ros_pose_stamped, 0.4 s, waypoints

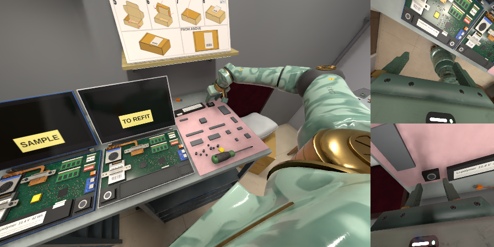R 553 -533 48, 40 -11 -91, 25 97 -1, 52. L 401 284 272, 0 0 -100, 0 -100 0, 110. Base. Head -36 46. Camera 150 -47 479, 56 -41 -72, -59 -81 0
right_pose: {position: {x: 0.5531, y: -0.5334, z: 0.0482}, orientation: {x: 0.120, y: 0.969, z: -0.030, w: 0.212}}
right_gripper: {position: 0.0517}
left_pose: {position: {x: 0.4012, y: 0.2835, z: 0.2720}, orientation: {x: 1.000, y: 0.001, z: 0.000, w: 0.000}}
left_gripper: {position: 0.1100}
base: {forward: 0.0000, left: 0.0000, turn_left: 0.000}
head: {pan: -0.627, tilt: 0.803}

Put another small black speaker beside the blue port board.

right_pose: {position: {x: 0.5539, y: -0.5316, z: 0.0268}, orientation: {x: 0.128, y: 0.968, z: -0.026, w: 0.215}}
left_pose: {position: {x: 0.4013, y: 0.2836, z: 0.2719}, orientation: {x: 1.000, y: 0.001, z: 0.000, w: 0.000}}
base: {forward: 0.0000, left: -0.0001, turn_left: 0.000}
head: {pan: -0.624, tilt: 0.803}
